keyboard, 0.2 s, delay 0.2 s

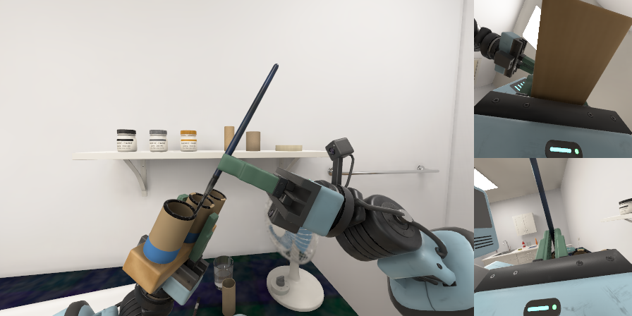R -10 23 226, -91 -41 0, -1 1 100, 8. L -66 106 276, 45 -89 -1, -85 -43 29, 50. Base. Head 0 4. Camera 1311, 0 7 100, 100 0 0

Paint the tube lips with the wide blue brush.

R> a1 w8 x8 L> x10
